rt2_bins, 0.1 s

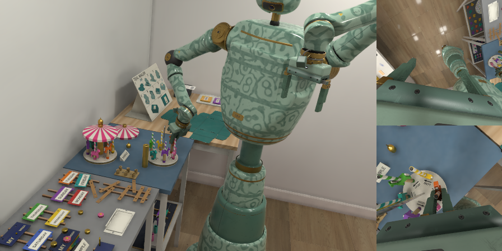R 165 -365 91, 1 -38 -93, -100 -2 0, 13. L 300 350 592, 0 0 -100, 0 -100 0, 110. Base. Camera 1250 880 948, -62 -66 -42, -76 65 11

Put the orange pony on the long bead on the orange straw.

0 128 128 126 128 128 128 236 128 128 128 128 128 128 0 128 128 128
